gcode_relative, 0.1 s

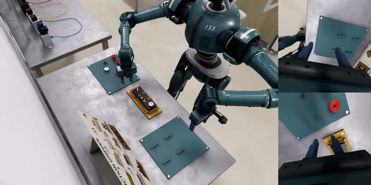R 477 -149 78, 0 0 -100, -96 26 0, 39. L 397 333 167, 0 0 -100, 100 -2 0, 69. Base. Camera 911 584 1035, -36 -51 -78, -81 58 0

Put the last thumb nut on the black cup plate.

T1 G91 G1 X3.6 Y-26.4 Z-2.5 A0.0 B-0.2 C10.9 S42.4
